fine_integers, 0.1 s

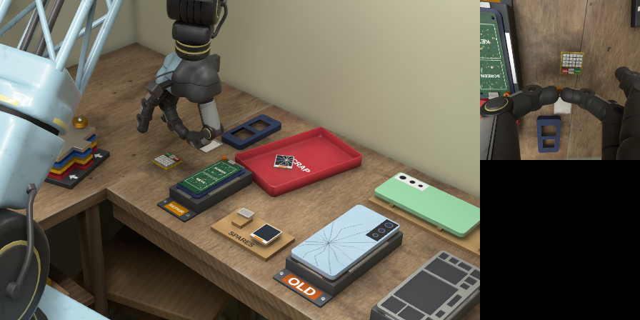R 726 247 50, 0 8 -100, 15 99 7, 1, tips 0 -14 159, 30 91 177, 0 11 161, -30 91 178. Camera -268 -545 806, 70 47 -53, 57 -82 2
72642,24670,4972,-2397,-31231,-1187,107,0,-1366,15878,3034,9104,17750,0,1071,16101,-3034,9089,17789

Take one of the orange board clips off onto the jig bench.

73318,25332,1949,-2406,-31296,-1205,0,0,-863,15491,3034,9331,17689,0,371,15701,-3034,9319,17721
